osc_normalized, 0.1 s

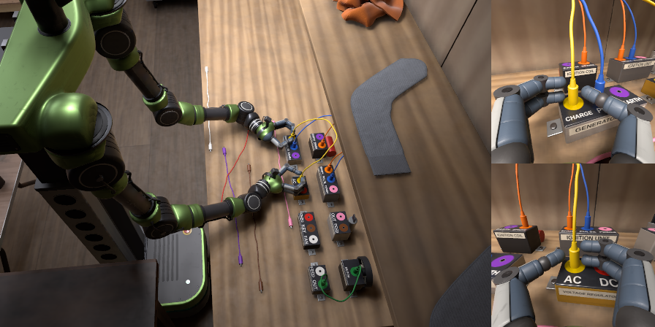R 660 6 56, 99 11 1, 11 -99 9, 20, tips 0 -19 130, 12 18 130, -12 18 130. L 661 202 56, 95 -30 0, -30 -95 -10, 20, tips 0 20 130, 12 -18 130, -12 -18 130. Base. Camera 373 -755 1284, 5 57 -82, 100 -10 0

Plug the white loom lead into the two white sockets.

[-0.001, -0.001, 0.005, 0.000, 0.000, 0.000, 0.70, 0.000, 0.000, 0.000, 0.000, 0.000, 0.000, 0.000, 0.000, 0.000, -0.004, -0.001, 0.005, 0.000, 0.000, 0.000, 0.69, 0.000, 0.000, 0.000, 0.000, 0.000, 0.000, 0.000, 0.000, 0.000, 0.000, 0.000, 0.000]
